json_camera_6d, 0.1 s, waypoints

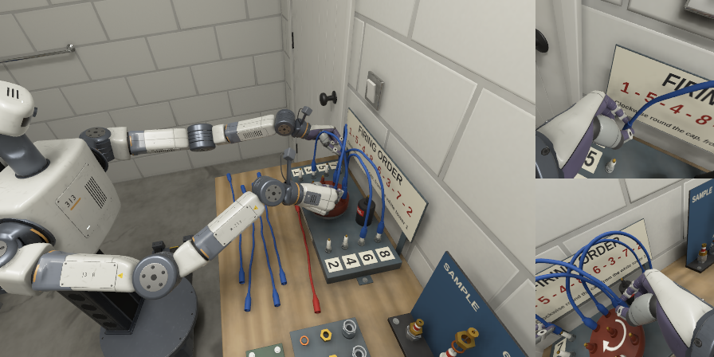R 194 33 819, 53 -9 84, 81 33 -48, 2, tips 16 36 124, 16 59 126, 7 45 62, -10 43 56, -22 42 51. L 258 -100 1001, 61 79 -4, -71 52 -47, 3, tips 16 -33 124, 17 -58 125, 7 -45 62, -10 -44 56, -22 -42 50. Base. Camera 1580, -10 -74 -67
{"right": {"position": [0.194, 0.033, 0.819], "rotation": [0.230, -0.941, -0.250, 0.814, 0.327, -0.480], "gripper": 0.002, "thumb": [0.016, 0.036, 0.124], "index": [0.016, 0.059, 0.126], "middle": [0.007, 0.045, 0.062], "ring": [-0.010, 0.043, 0.056], "little": [-0.022, 0.042, 0.051]}, "left": {"position": [0.258, -0.100, 1.001], "rotation": [0.351, -0.321, -0.880, -0.708, 0.524, -0.474], "gripper": 0.003, "thumb": [0.016, -0.033, 0.124], "index": [0.017, -0.058, 0.125], "middle": [0.007, -0.045, 0.062], "ring": [-0.010, -0.044, 0.056], "little": [-0.022, -0.042, 0.050]}, "base": [0.000, 0.000, 0.000]}

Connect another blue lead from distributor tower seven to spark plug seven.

{"right": {"position": [0.196, 0.041, 0.827], "rotation": [0.226, -0.943, -0.246, 0.817, 0.321, -0.479], "gripper": 0.000, "thumb": [0.018, 0.054, 0.117], "index": [0.019, 0.041, 0.119], "middle": [0.007, 0.045, 0.062], "ring": [-0.010, 0.043, 0.056], "little": [-0.022, 0.042, 0.051]}, "left": {"position": [0.259, -0.091, 1.010], "rotation": [0.351, -0.321, -0.879, -0.708, 0.523, -0.474], "gripper": 0.001, "thumb": [0.019, -0.051, 0.119], "index": [0.019, -0.041, 0.119], "middle": [0.007, -0.045, 0.063], "ring": [-0.011, -0.043, 0.055], "little": [-0.021, -0.041, 0.050]}, "base": [0.000, 0.000, -0.001]}
